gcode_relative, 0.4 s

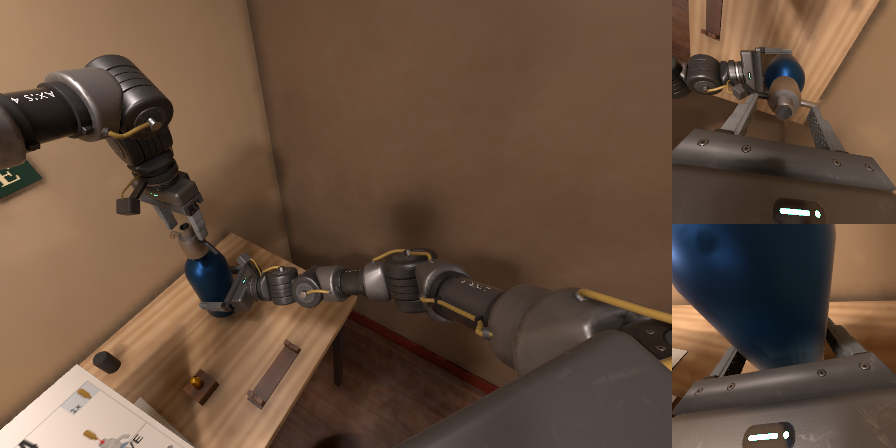R 638 95 74, 52 79 -31, 84 -55 0, 96. L 636 90 300, 0 0 -100, 71 71 0, 70. Base. Camera 125 -32 742, 65 -27 -71, -39 -92 0

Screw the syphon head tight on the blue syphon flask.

T1 G91 G1 X0.0 Y0.0 Z0.0 A0.0 B0.0 C0.0 S85.7
T2 G91 G1 X0.2 Y0.3 Z-17.2 A0.1 B0.0 C39.2 S70.3
